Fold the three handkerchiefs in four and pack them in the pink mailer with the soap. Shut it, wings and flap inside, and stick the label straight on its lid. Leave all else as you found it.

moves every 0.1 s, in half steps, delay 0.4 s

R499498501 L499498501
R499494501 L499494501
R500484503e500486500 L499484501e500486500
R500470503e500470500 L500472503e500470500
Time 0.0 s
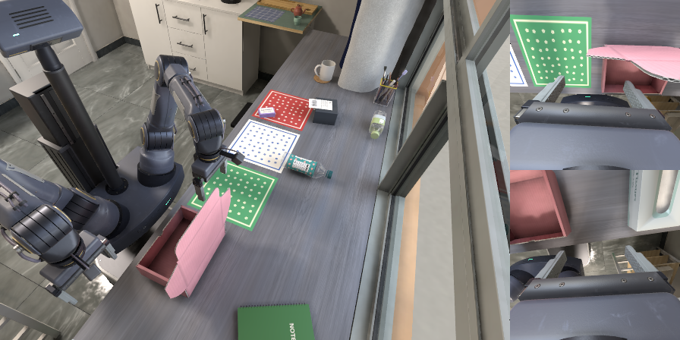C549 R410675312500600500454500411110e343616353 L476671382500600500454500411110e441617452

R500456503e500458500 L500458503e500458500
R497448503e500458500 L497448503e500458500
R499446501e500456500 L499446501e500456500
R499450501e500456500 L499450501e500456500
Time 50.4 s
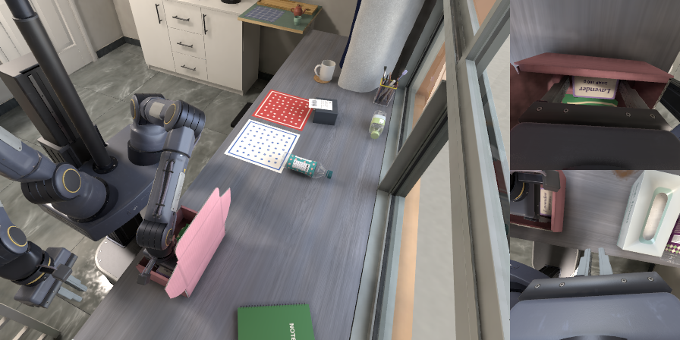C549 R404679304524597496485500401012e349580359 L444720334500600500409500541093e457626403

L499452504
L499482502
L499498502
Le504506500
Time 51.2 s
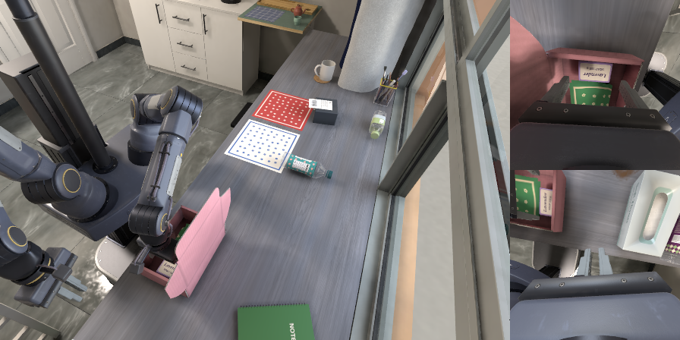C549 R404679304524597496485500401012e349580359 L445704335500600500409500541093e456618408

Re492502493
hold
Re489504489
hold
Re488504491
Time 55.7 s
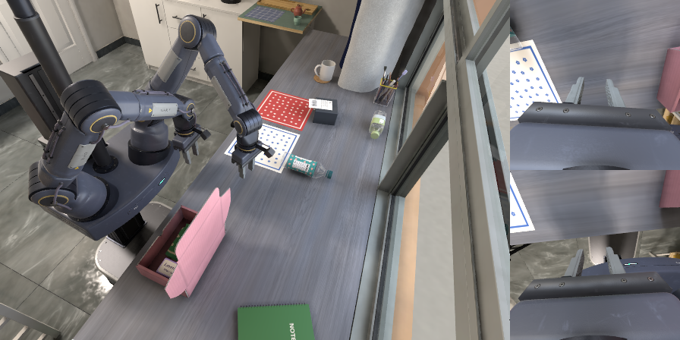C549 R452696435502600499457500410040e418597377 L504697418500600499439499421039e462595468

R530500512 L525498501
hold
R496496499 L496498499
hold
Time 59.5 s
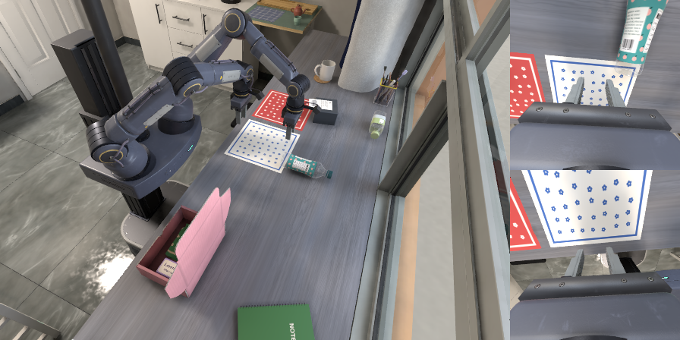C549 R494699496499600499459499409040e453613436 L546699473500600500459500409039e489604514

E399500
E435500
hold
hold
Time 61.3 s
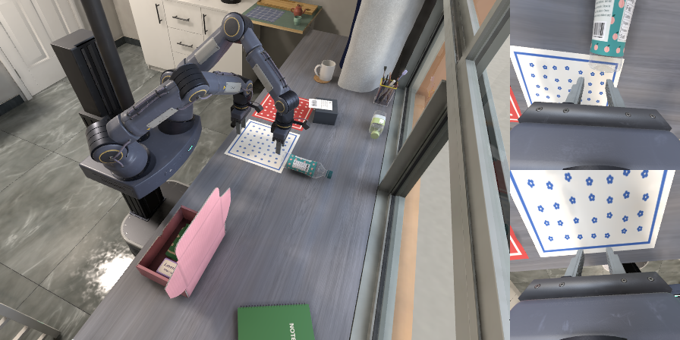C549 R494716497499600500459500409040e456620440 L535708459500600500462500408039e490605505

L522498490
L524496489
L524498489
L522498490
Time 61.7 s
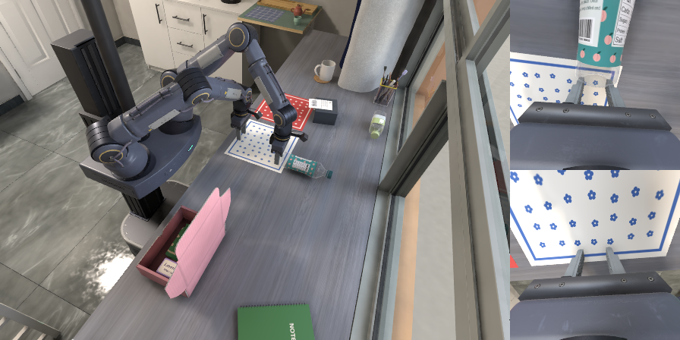C549 R494723497500600500459500409040e458623441 L536719455500600500462500407039e495611500

L513498495
hold
L497498499
hold
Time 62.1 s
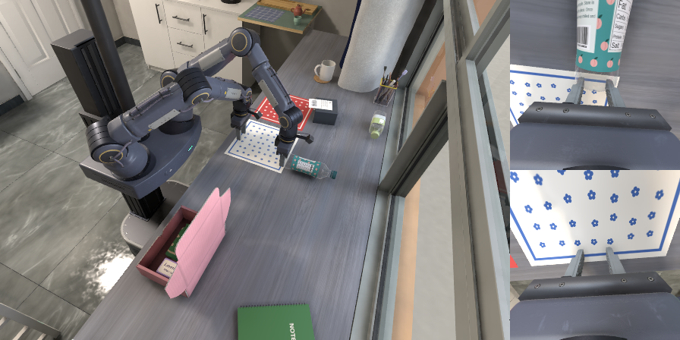C549 R494723497500600500459500409040e458623441 L540719453500600500462500407039e497614499

hold
hold
hold
L488496516
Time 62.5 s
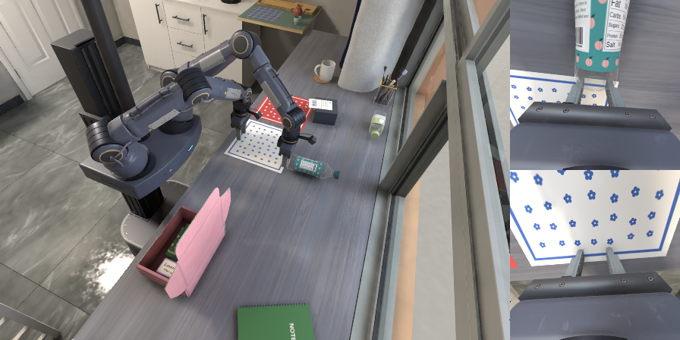C549 R494723497500600500459500409040e458623441 L543719452500600500462500407039e497616498

L482494533499500498500
L494496550
L510500559500502500500
L521502564500504500500
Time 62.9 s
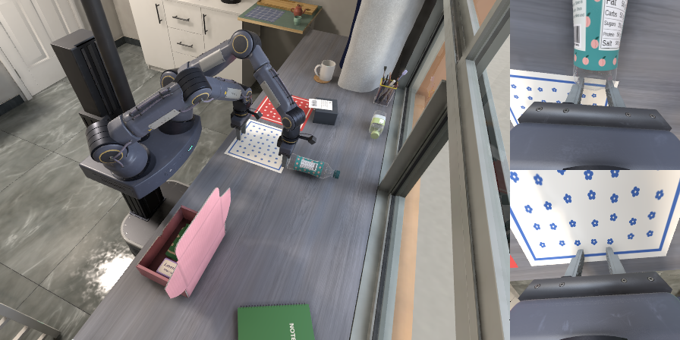C549 R494723497500600500459500409040e458623441 L542719453500600500462500407039e497615498

L521502562500504500500
L517508550500504500500
L513516534
L507522517e513518511
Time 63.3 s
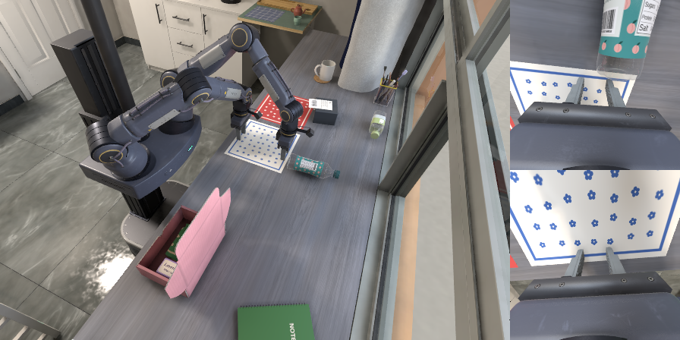C549 R494724497500600500459500409040e458623441 L543719464500600500461500408039e496612504

L501520506e512518505
L497512499
hold
hold
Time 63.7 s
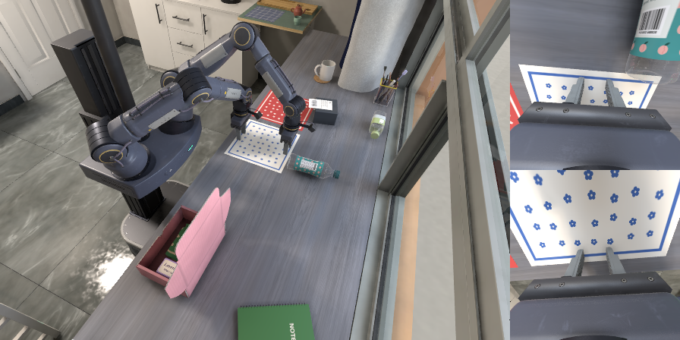C549 R494723497500600500459500409040e458623441 L546722473500600499459500409039e497614510

R499504498
hold
L497504499
hold
R497502499
hold
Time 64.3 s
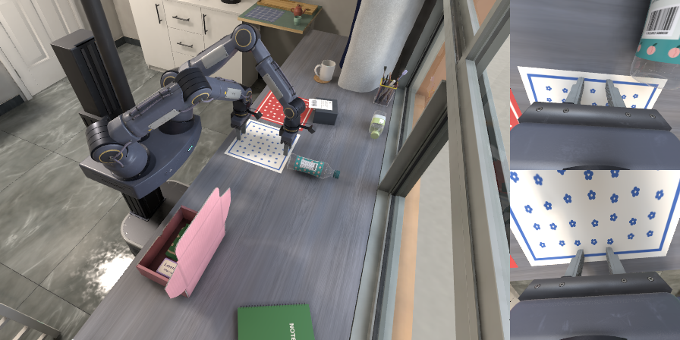C549 R494724497500600500459500409040e458623441 L547723473501600500459500409039e498615511

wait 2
R496502498500500500490 L497504499500500500490
R498504497500500500490 L497504499500500500490
R499504498500500500490 L496504498500500500490
R497504499500500500490
R497504499500500500490 L497504499500500500490
R497504499500500500490 L497504499500500500490
R496504498500500500490 L497504499500500500490
R496504498500500500490 L497504499500500500490
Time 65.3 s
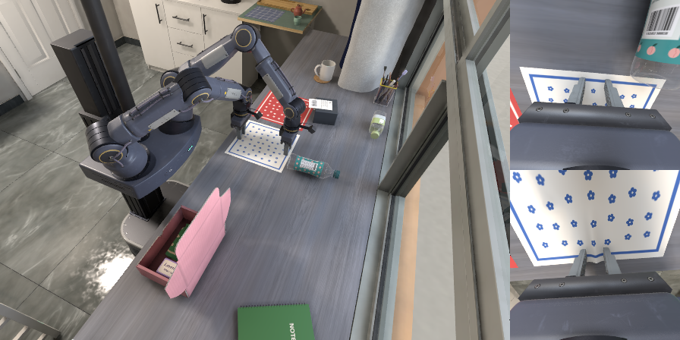C549 R494724497500600500459500409031e458623441 L547724473500600500459500409030e498616511

R496504498500500500494 L497504499500500500496
hold
R497504499500500500505
hold
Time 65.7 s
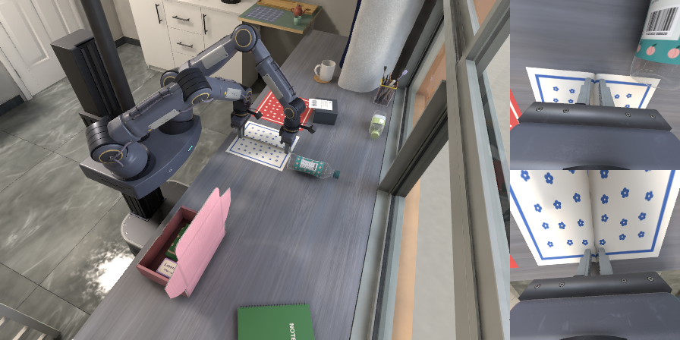C549 R494724497500600500459500409013e458623441 L547724473500600500459500409014e498616511

hold
hold
hold
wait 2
R496504498500500500495 L497504499500500500495
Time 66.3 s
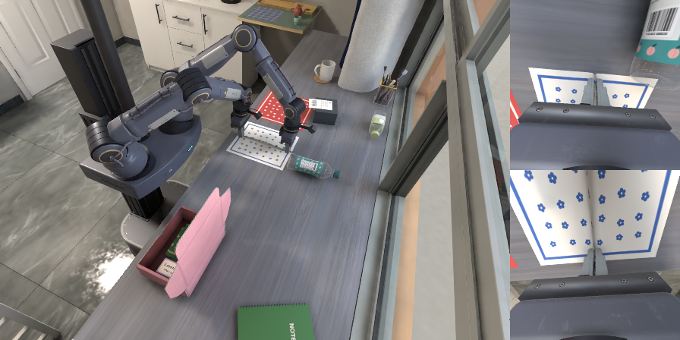C549 R494724497500600500459500409003e458623441 L547724473500600500459500409004e498616511

hold
hold
hold
hold
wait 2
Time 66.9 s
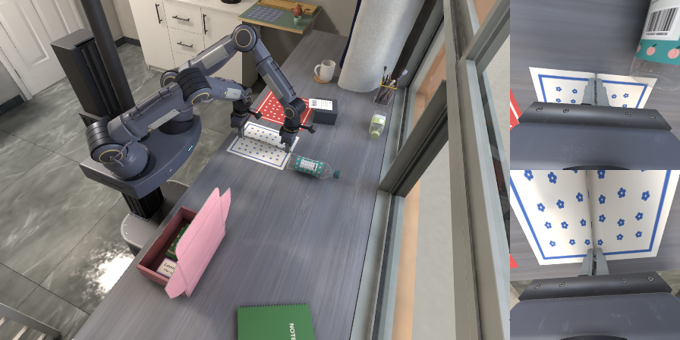C549 R494723497500600500459500409002e458623441 L547724473500600500459500409002e498616511

hold
R496478493 L493480495
R492450486499498503500 L489452488500502500500
R488424475 L485424474
R482416464 L480414465
R481410458 L479410459
R480410456 L478410457
R479408455e467448445 L477408456
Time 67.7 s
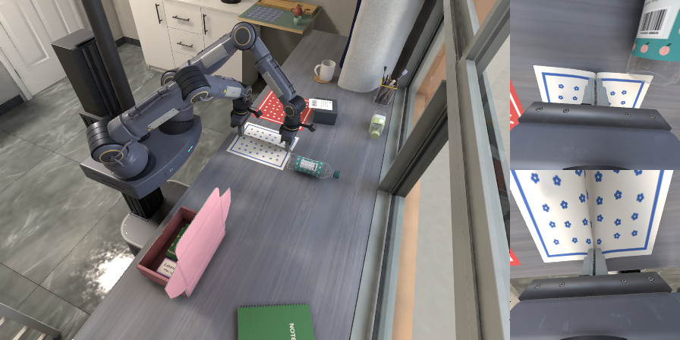C549 R494719496500600500459500409002e456620439 L546719472500600500459500409002e496613511

R480416456 L476416458
R486446471 L484444472
R492482491
hold
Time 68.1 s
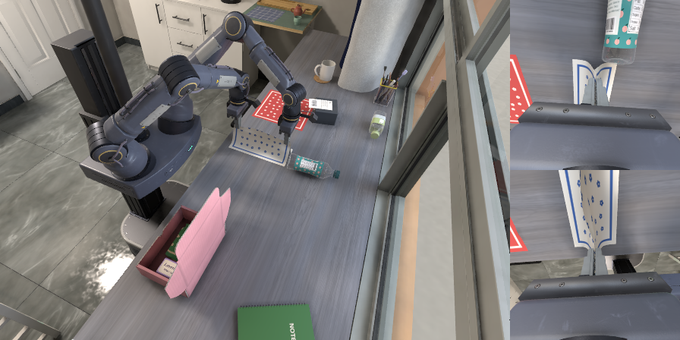C549 R490701488500600500460500409002e450607430 L542701464500600500459500409002e490605510

hold
L497498499500500500500
R499504503 L499504503
R505520513497500499500 L507518512497500502500
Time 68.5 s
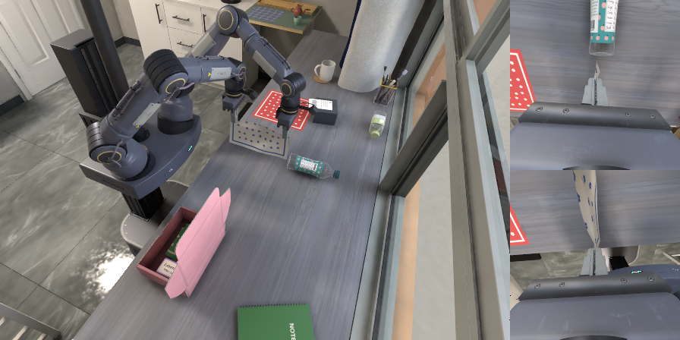C549 R487689482499600500460500409002e445601423 L539689459500600500459500409002e486601508

R511534524494502501500 L511534524495500503500
R513542532494502501500 L514542533493498504500
R515542538494500501500 L515542538494500501500
R516540539494500501500 L516540539494500501500
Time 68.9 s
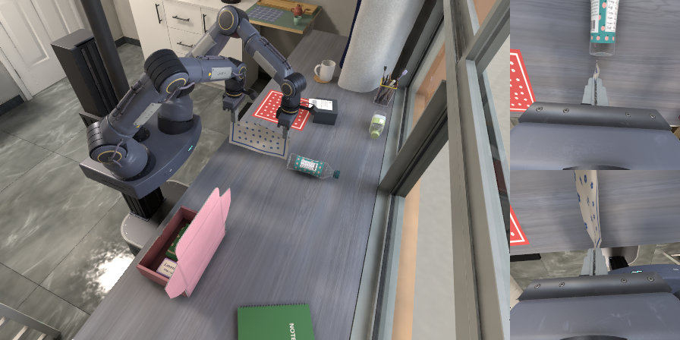C549 R488689482499600500460500409002e445601423 L539689459500600500459500409002e486601508

R517540541494500501500 L516540539495500503500
R518542543496500500500 L517542541495500503500
R517542541496500500500 L517542541494500501500
R515542542497500502500 L518542543494500501500
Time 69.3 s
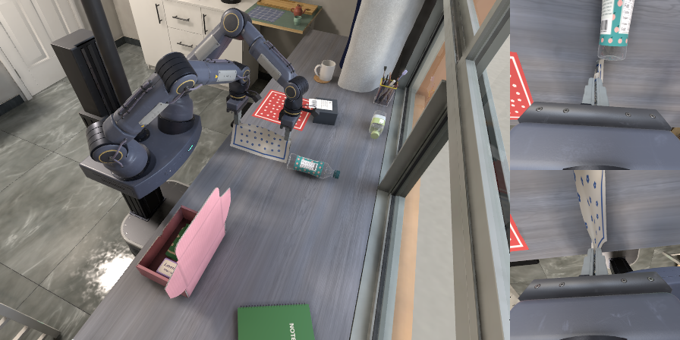C549 R491698489498600495459495409002e450608433 L543698465498600495459495409002e489604512

R518542543495500503500 L518540543
R518540543 L517538541497500502500
R516538539496500500500 L516536539e518532527
R514532533499500498500 L514532536
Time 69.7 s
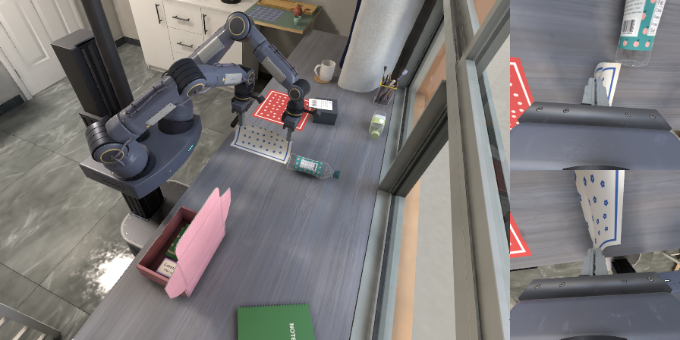C549 R495707498497600491459491409002e454618444 L547707474496600491459490409002e493609517

R512528530503500498500 L513528532502500499500
R512526530505500497500 L512524530503500498500
R509524527 L510522526505500497500
R504514516 L505512518
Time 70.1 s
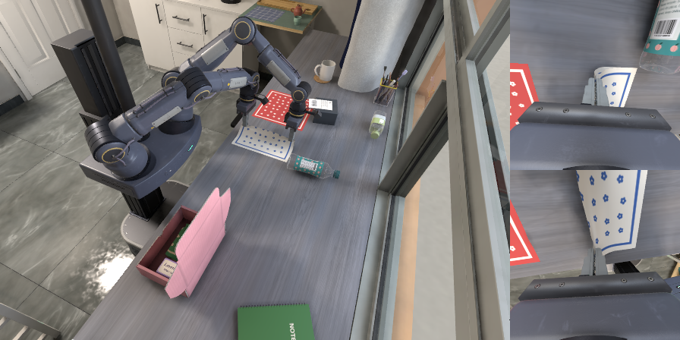C549 R498714506495599488459487410002e456632456 L550715482494599488459487410002e496615522

R500502504502500499500 L500502504
hold
L496498498
hold
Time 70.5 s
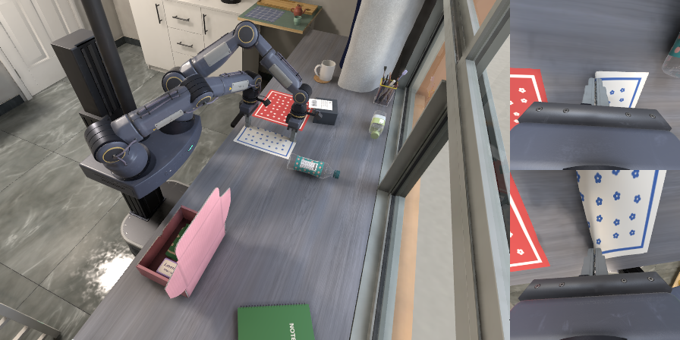C549 R502721512496599490459489409002e455641462 L553721489495599490459488409002e499618524

hold
hold
L497496499
hold
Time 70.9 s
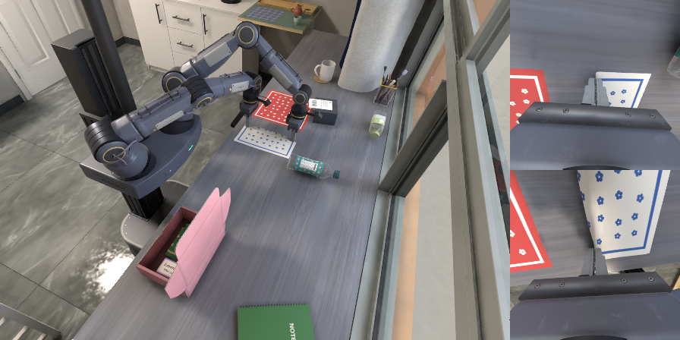C549 R502722514496599490459490409002e455642462 L554722490495599491459490409002e499619524

hold
L497498499
R497498499500500500514 L497498499500500500514
hold
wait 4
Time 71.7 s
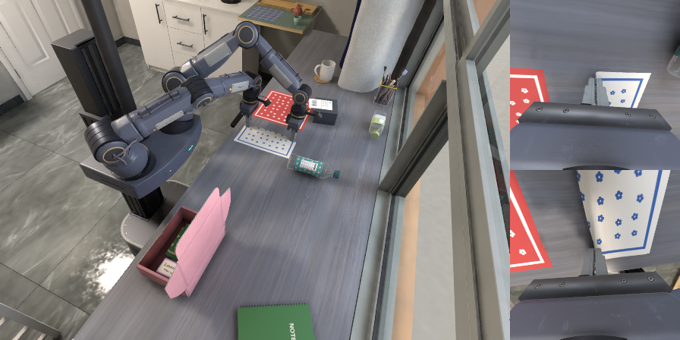C549 R502722514496599490459489409002e455642462 L554722490495599491459490409002e499618524

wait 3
R501500506505500497500 L502500508505500497500
R505502520513500495500 L506502519510500494500
R508494526515500494500 L510498526512500493500
R508484526511500496500 L510490526510498494500
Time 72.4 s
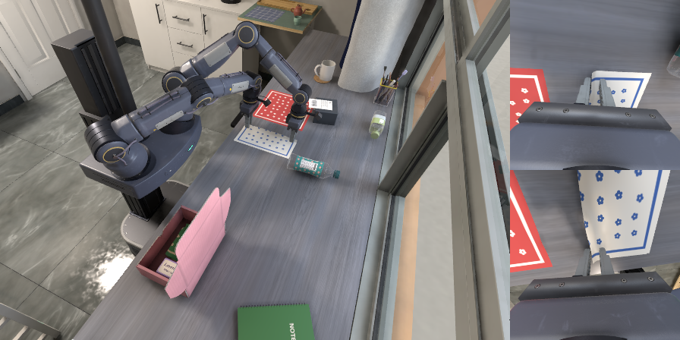C549 R502722514496599490459489409016e455642462 L554722490495599491459490409016e499618524

R501462511507500496500 L503466514507498496500
R491438489 L495440496503500498500
R482428457500494500500e503430448 L485426478502508499500
R477436435500486500500e504422426 L477428467500516500500
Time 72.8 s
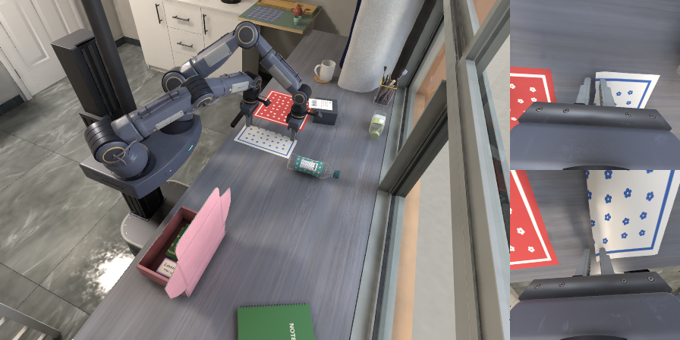C549 R504722517499600497459497409016e456641461 L555722494498600496459496409016e498618523

R474452418500470500500 L475446477500530500500
R474468414500454500500 L481466495500546500500
R477480412498444501500 L483480510500556500500
R482486411498442501500 L482486517500558500500
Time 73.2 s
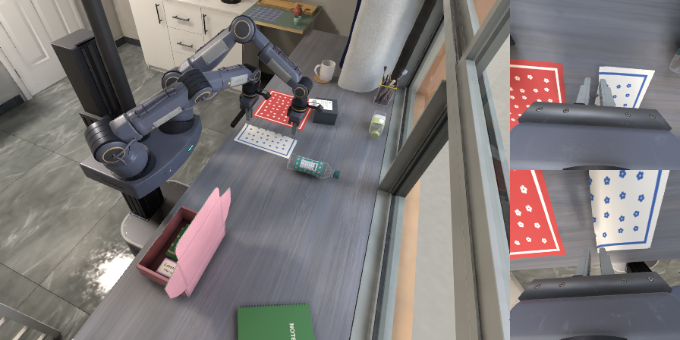C549 R503713517500600500459500409016e455632456 L556714495500600500459500409016e494612522

R492490422500442500500 L479490524500556500500
R505492433501442497500 L474492531497558499500
R518494443501440497500 L470494536496560498500
R526498457501442497500e515516454 L465498536496558498500
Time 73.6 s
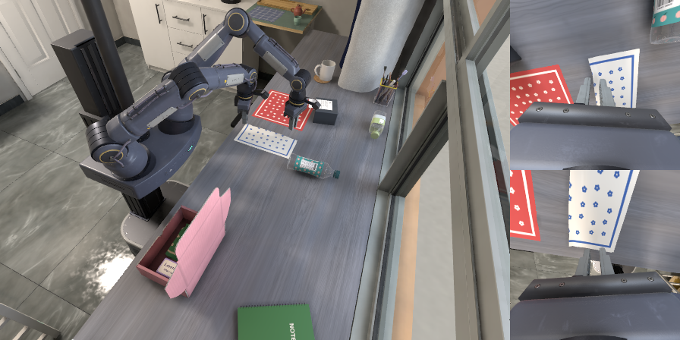C549 R498704498501600500490500401016e455617438 L551704492500600499432500426016e490607525

R536502466501442495500e519524461 L461500532496558498500
R541504472501442495500 L455502526495558499500
R543504482502442496500 L452504516496558500500
R543508491502440496500 L453508506496558500500
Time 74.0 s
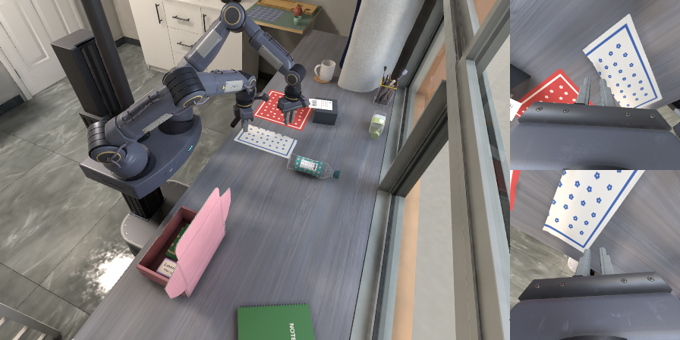C549 R498702484502600501527501404016e456614424 L547702497500600498410499456016e486605531

R548518503504442495500 L449518492494558501500
R551530517506444494500 L443530482492556502500
R538528518507458496500 L455526482494542501500
R517514509 L478512490
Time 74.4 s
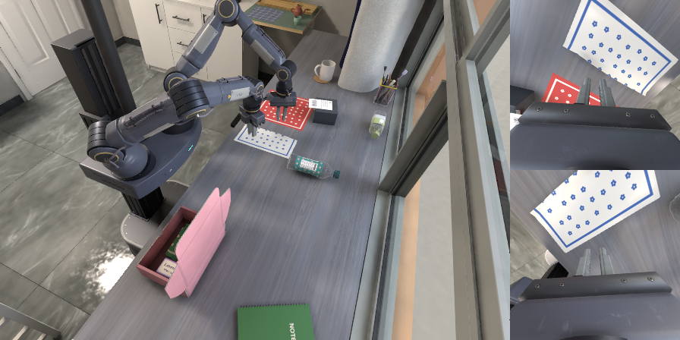C549 R508703478504600504568500427016e459619417 L538703504500600494400500502016e480602539

hold
hold
hold
hold
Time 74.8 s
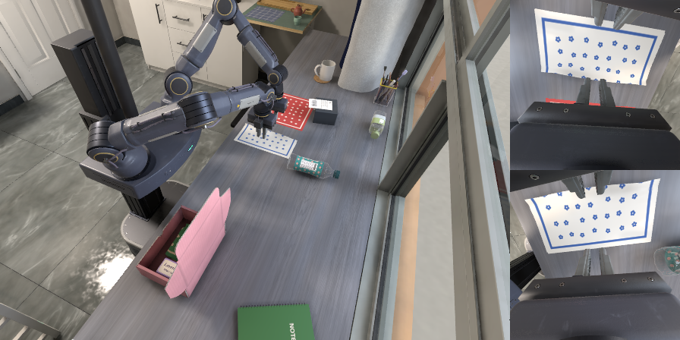C549 R517708480504600509591501458016e464629418 L528708501496599490408500539016e478602542

hold
L500498500
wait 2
R501524502500500500524 L500524496500502500524
R504550502 L501550493e534534504
